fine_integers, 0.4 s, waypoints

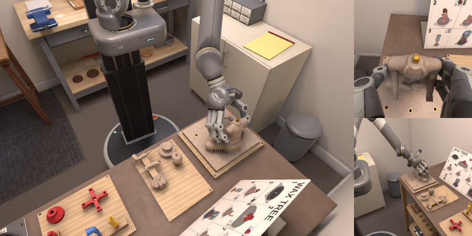R 595 230 118, 64 9 -76, 13 -99 0, 116, tips 0 -70 176, 30 56 179, 0 70 178, -30 57 179. Camera 950 -168 774, -58 28 -76, 44 90 -1
59459,22952,11839,-29011,-1930,-10616,11647,0,-6968,17624,3034,5556,17879,0,7008,17780,-3034,5722,17861

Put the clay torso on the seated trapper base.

59460,22958,11796,-28992,-2036,-10615,14499,0,-9010,17669,3034,11292,16583,0,8344,17969,-3034,11620,16329
